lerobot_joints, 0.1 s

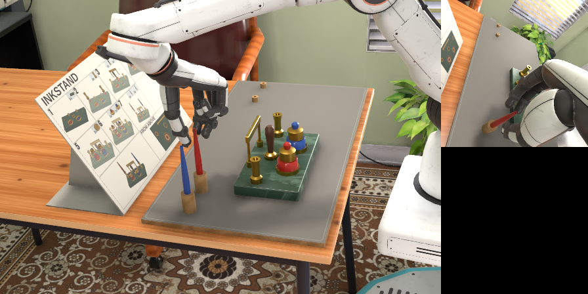R joints -33 30 72 -75 135 87, 565 204 898, -1 0 -100, -26 -97 0, 26, tips 21 43 177, 34 90 178, 9 90 178, -14 57 94, -30 55 84. Torso joints 322. Camera -6 1199 1513, 40 -77 -50, -91 -41 -8
{"j1.pos": -33.0, "j2.pos": 29.7, "j3.pos": 72.3, "j4.pos": -74.7, "j5.pos": 134.5, "j6.pos": 86.9, "grip.pos": 19, "thumb_x.pos": 21.0, "thumb_y.pos": 42.7, "thumb_z.pos": 176.7, "index_x.pos": 34.1, "index_y.pos": 90.4, "index_z.pos": 178.4, "middle_x.pos": 9.1, "middle_y.pos": 90.1, "middle_z.pos": 178.0, "ring_x.pos": -14.0, "ring_y.pos": 57.0, "ring_z.pos": 94.1, "little_x.pos": -30.1, "little_y.pos": 55.2, "little_z.pos": 84.2, "t1.pos": 322.4}

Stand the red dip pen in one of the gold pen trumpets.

{"j1.pos": -33.1, "j2.pos": 30.6, "j3.pos": 76.8, "j4.pos": -68.4, "j5.pos": 125.7, "j6.pos": 95.1, "grip.pos": 20, "thumb_x.pos": 21.0, "thumb_y.pos": 42.8, "thumb_z.pos": 176.7, "index_x.pos": 34.0, "index_y.pos": 90.5, "index_z.pos": 178.4, "middle_x.pos": 9.1, "middle_y.pos": 89.9, "middle_z.pos": 177.9, "ring_x.pos": -14.0, "ring_y.pos": 57.1, "ring_z.pos": 94.0, "little_x.pos": -29.7, "little_y.pos": 55.1, "little_z.pos": 84.3, "t1.pos": 322.5}
